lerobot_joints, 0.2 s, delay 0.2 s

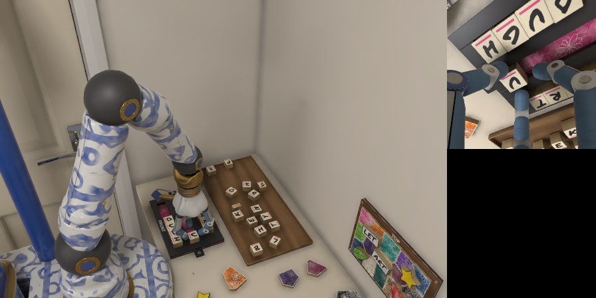R joints -9 15 25 138 -12 29 9, 309 162 38, -1 0 -100, 81 58 -1, 33, tips 0 -25 147, 20 11 146, -21 13 147. Torso joints 498. Camera 203 -620 934, 19 76 -62, 97 -25 -1
{"j1.pos": -9.2, "j2.pos": 15.0, "j3.pos": 25.5, "j4.pos": 138.3, "j5.pos": -12.4, "j6.pos": 29.3, "j7.pos": 9.3, "grip.pos": 23, "thumb_x.pos": 0.0, "thumb_y.pos": -25.4, "thumb_z.pos": 146.6, "index_x.pos": 20.0, "index_y.pos": 11.3, "index_z.pos": 145.7, "middle_x.pos": -21.4, "middle_y.pos": 12.8, "middle_z.pos": 146.7, "t1.pos": 498.4}

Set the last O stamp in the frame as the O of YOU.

{"j1.pos": -9.4, "j2.pos": 16.4, "j3.pos": 27.3, "j4.pos": 130.5, "j5.pos": -12.2, "j6.pos": 36.0, "j7.pos": 4.7, "grip.pos": 26, "thumb_x.pos": 0.0, "thumb_y.pos": -26.4, "thumb_z.pos": 146.6, "index_x.pos": 22.9, "index_y.pos": 13.3, "index_z.pos": 146.7, "middle_x.pos": -23.4, "middle_y.pos": 13.8, "middle_z.pos": 146.7, "t1.pos": 498.4}
